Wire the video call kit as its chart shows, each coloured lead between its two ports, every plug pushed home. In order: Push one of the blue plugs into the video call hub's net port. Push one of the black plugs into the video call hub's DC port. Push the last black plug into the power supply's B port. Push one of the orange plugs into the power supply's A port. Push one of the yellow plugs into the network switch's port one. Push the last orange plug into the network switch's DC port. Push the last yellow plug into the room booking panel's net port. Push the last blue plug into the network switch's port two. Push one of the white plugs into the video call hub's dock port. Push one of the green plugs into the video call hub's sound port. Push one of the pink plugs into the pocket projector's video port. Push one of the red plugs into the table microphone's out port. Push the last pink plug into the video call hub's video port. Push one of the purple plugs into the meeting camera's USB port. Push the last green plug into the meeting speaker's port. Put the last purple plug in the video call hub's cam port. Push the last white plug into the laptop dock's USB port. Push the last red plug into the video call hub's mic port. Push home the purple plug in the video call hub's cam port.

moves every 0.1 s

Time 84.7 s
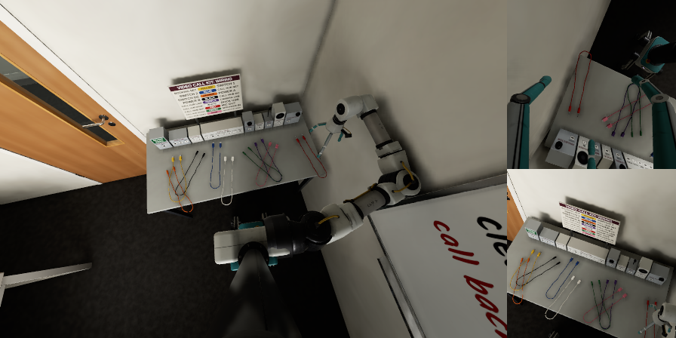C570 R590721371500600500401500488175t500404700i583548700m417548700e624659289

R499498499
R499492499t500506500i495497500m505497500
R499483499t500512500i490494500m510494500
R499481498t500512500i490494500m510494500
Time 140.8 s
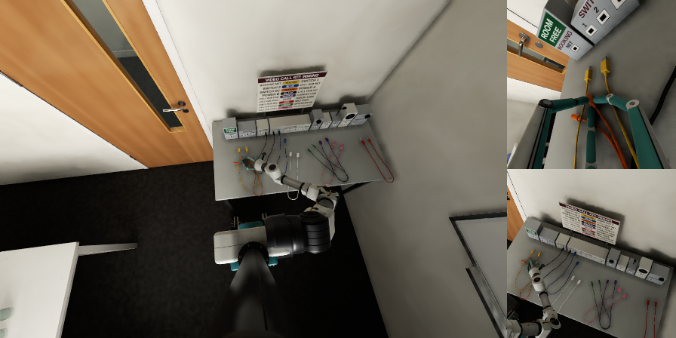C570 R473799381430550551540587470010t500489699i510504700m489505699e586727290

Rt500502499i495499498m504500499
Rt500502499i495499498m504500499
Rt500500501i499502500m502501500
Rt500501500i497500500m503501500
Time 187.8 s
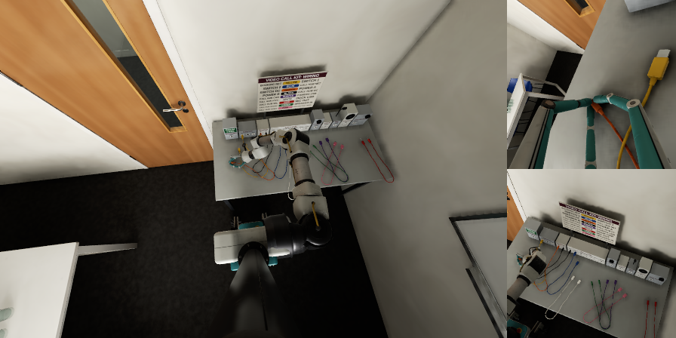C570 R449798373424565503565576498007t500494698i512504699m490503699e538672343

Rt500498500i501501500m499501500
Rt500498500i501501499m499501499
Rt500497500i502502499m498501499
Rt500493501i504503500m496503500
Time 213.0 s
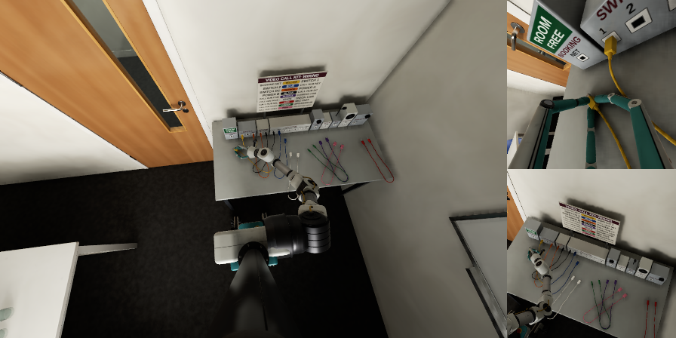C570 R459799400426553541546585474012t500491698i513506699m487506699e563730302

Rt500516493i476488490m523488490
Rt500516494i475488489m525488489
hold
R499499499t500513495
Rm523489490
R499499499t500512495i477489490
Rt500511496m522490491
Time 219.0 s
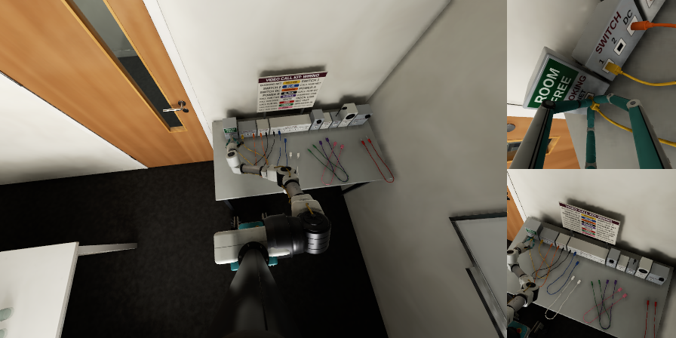C570 R451790419488555583508584446007t500496696i511505699m488505699e535721318

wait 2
R499498504t500509497i478489491m522489491
hold
R499498505
hold
R500499504m520489491
hold
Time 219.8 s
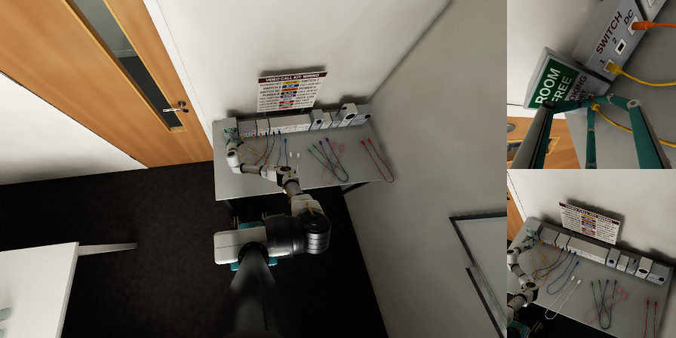C570 R451790420488555583508584446007t500496696i511505699m488505699e534721318

hold
R500499502t500504498i489494496m510494496
R500499500t500499500i500500501m501500500
Ri501500500m499500500
Rt500498500i501501500m499501500
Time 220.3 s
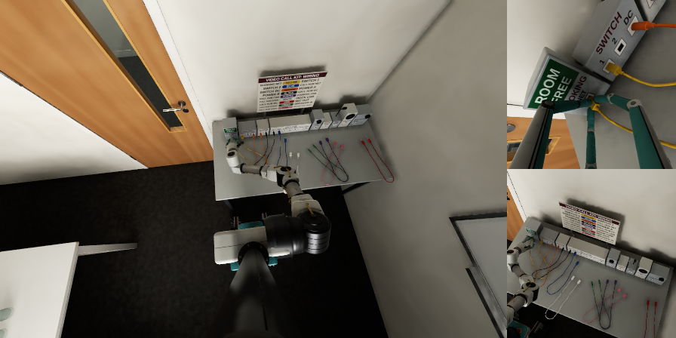C570 R451790419488554583508584446010t500495696i513506700m487506699e534721318

Rt500498500i501501499m499501500
R499499498501500500500t500497501i502501500m499501500
R500501496505500501500t500492502i504503500m496503500
R500503492509500501500t500490502i503503500
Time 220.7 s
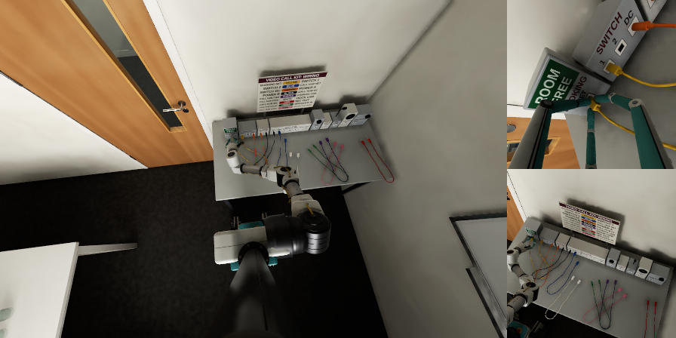C570 R451790419488553584507585447016t500491697i515507699m485508699e534721317

R500505490513500502500t500491502m499502500
R499505488514501502500i500501500
R500506489514501502500t500498501
R500506489514501502500t500499500
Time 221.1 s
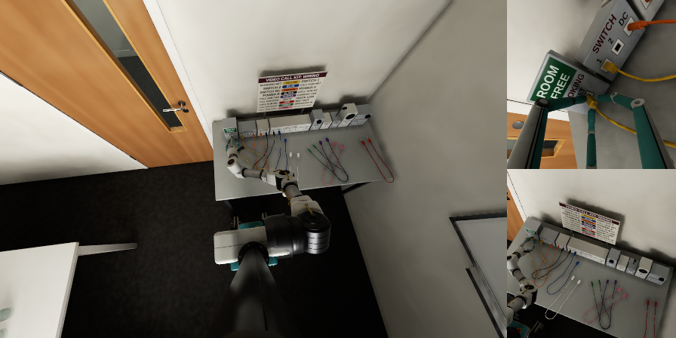C570 R451791417488540591505592460025t500482699i517510699m483510699e533725313

R500507489514500502500t500499500
R499505490514500502500
R499504492510500501500
hold
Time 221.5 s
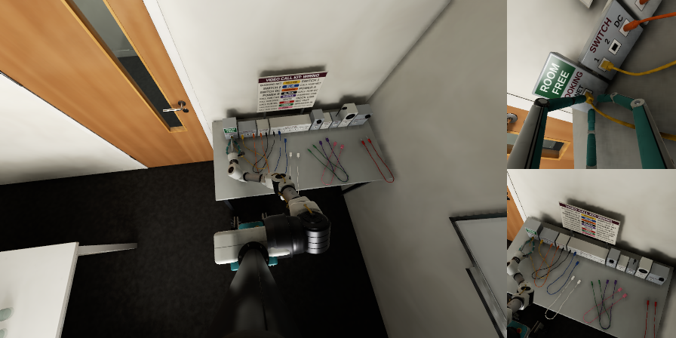C570 R452793414488526596503597474025t500481699i517510699m483509699e529728310

hold
hold
hold
Rt500502500i498499500m502499500
Rt500508500i493496500m507496500
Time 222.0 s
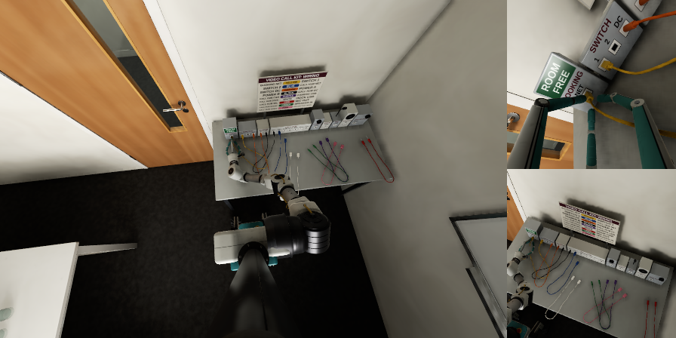C570 R452793414488524596503597476025t500482699i516509699m484509699e529728309

Rt500502499i497498499m503499499
Rt500511496i485491495m514492495
Rt500503500i498499500m502499500
Rt500501502i499499502
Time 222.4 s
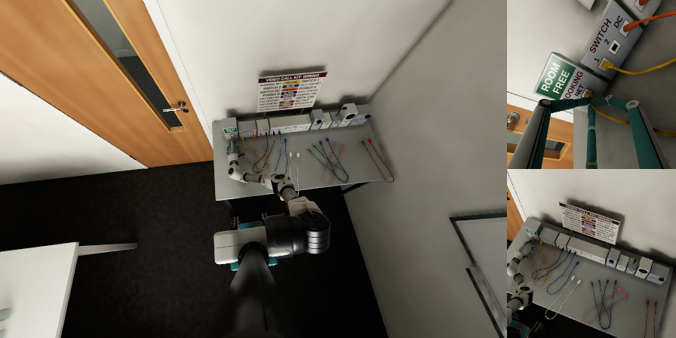C570 R452793414488524596503597476005t500490698i507505698m493504697e529728309

Rt500494502i505503502m498501503
Rt500509497i487492495m512493496
Rt500521491i473485487m526485488
Rt500500501i500500501m499500501
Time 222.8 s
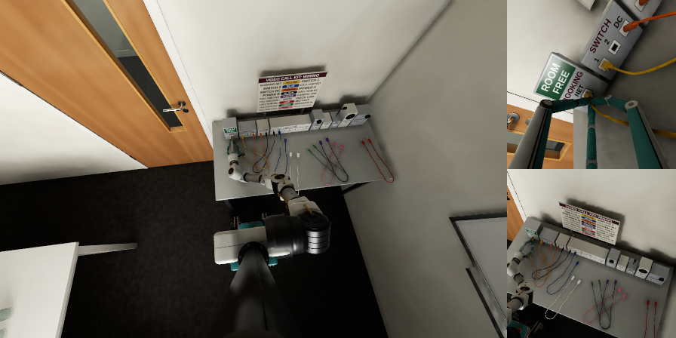C570 R452793414488524596503597476003t500490699i507504699m495503699e529728309

Rt500504499i494496498m507496498
Rt500512496i483490493m517490493
Rt500518493i477487489m523487489
Rt500515494i480489491m519489491
Rt500512495i483491492m516490492
Rt500510496i485492493m514492493
Rt500509497i486492494m513492494
Ri487493494
hold
Rm512493494
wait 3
R499497501
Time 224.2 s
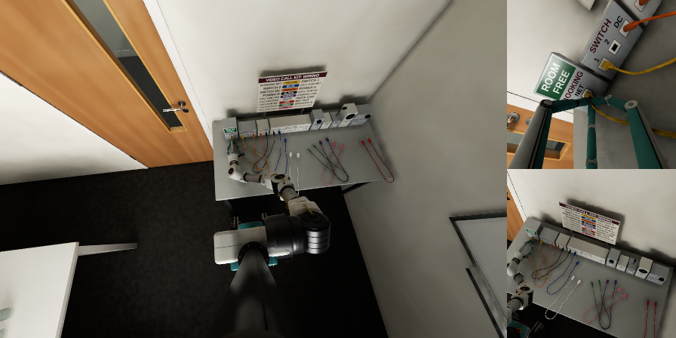C570 R452793414488524596503597476001t500491698i507503698m496503698e529728309

R499496503
R499495505
R499496506i486492494m513492494
R499497508
